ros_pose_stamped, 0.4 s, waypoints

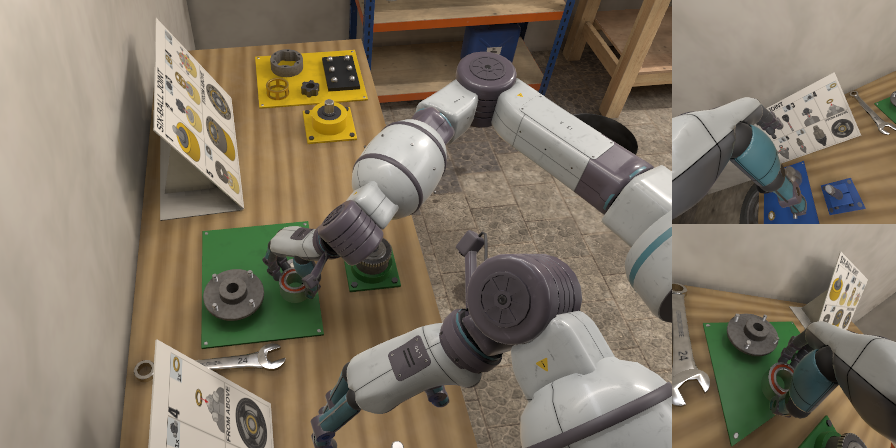R 714 -491 872, 1 -2 -100, 53 -85 2, 55, tips 21 17 153, 34 93 155, 8 93 154. L 707 -56 1178, 0 0 -100, -100 0 0, 119, tips 21 14 152, 30 -130 154, 6 -130 154. Base. Camera 857 223 1876, -20 -62 -76, -96 30 1
right_pose: {position: {x: 0.7142, y: -0.4909, z: 0.8721}, orientation: {x: 0.962, y: 0.273, z: 0.004, w: 0.009}}
right_gripper: {position: 0.0550}
right_thumb: {thumb_x: 0.0209, thumb_y: 0.0173, thumb_z: 0.1533}
right_index: {index_x: 0.0343, index_y: 0.0926, index_z: 0.1546}
right_middle: {middle_x: 0.0083, middle_y: 0.0927, middle_z: 0.1544}
left_pose: {position: {x: 0.7065, y: -0.0564, z: 1.1780}, orientation: {x: 0.707, y: -0.707, z: -0.001, w: 0.001}}
left_gripper: {position: 0.1190}
left_thumb: {thumb_x: 0.0215, thumb_y: 0.0136, thumb_z: 0.1519}
left_index: {index_x: 0.0299, index_y: -0.1296, index_z: 0.1536}
left_middle: {middle_x: 0.0058, middle_y: -0.1302, middle_z: 0.1545}
base: {forward: 0.0000, left: 0.0000, turn_left: 0.000}

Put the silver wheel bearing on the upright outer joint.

right_pose: {position: {x: 0.6099, y: -0.5102, z: 0.9931}, orientation: {x: 0.874, y: 0.487, z: 0.007, w: 0.008}}
right_gripper: {position: 0.0399}
right_thumb: {thumb_x: 0.0230, thumb_y: 0.0458, thumb_z: 0.1482}
right_index: {index_x: 0.0325, index_y: 0.0782, index_z: 0.1516}
right_middle: {middle_x: 0.0081, middle_y: 0.0787, middle_z: 0.1504}
left_pose: {position: {x: 0.7055, y: -0.0562, z: 1.1782}, orientation: {x: 0.707, y: -0.707, z: 0.000, w: 0.000}}
base: {forward: -0.0001, left: -0.0001, turn_left: 0.000}
